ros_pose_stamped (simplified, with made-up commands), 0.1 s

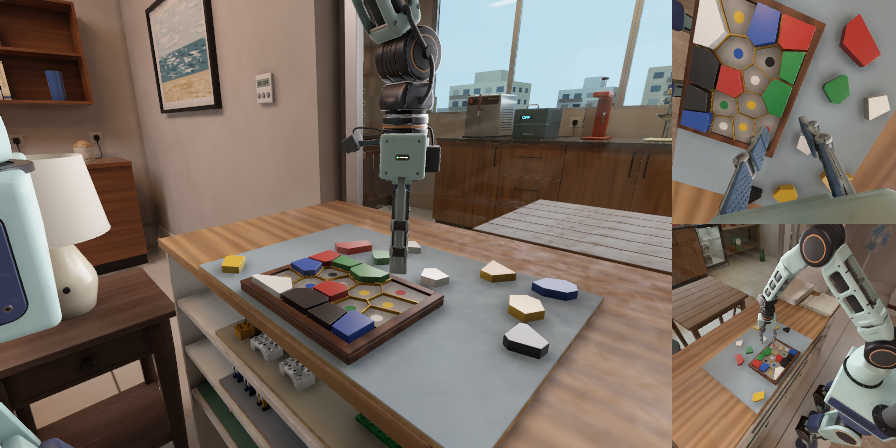R 512 -5 71, -1 0 -100, 80 60 0, 54. Base. Camera 105 -328 271, 62 73 -29, 76 -66 -2
pose: {position: {x: 0.5123, y: -0.0055, z: 0.0711}, orientation: {x: -0.448, y: -0.894, z: -0.001, w: 0.003}}
gripper: {position: 0.0540}
base: {forward: 0.0000, left: 0.0000, turn_left: 0.000}

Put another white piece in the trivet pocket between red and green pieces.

pose: {position: {x: 0.5468, y: -0.0176, z: 0.0674}, orientation: {x: -0.564, y: -0.826, z: -0.004, w: -0.001}}
base: {forward: -0.0001, left: 0.0000, turn_left: 0.000}
